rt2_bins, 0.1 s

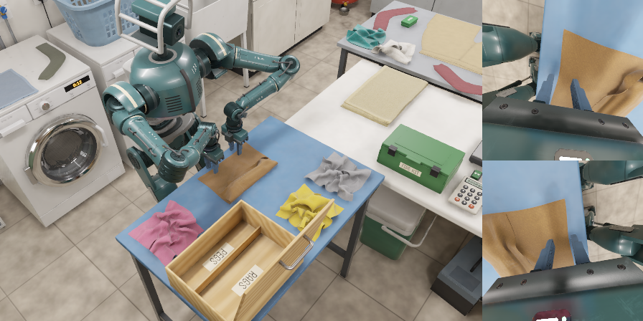R 235 -12 826, 0 0 -100, -100 2 0, 33. L 239 130 825, 1 -1 -100, 100 -1 1, 33. Base. Camera 1140 -798 2084, -48 51 -72, 75 66 -4

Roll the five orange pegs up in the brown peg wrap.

0 128 128 128 128 128 128 179 127 128 128 128 128 128 178 128 128 128
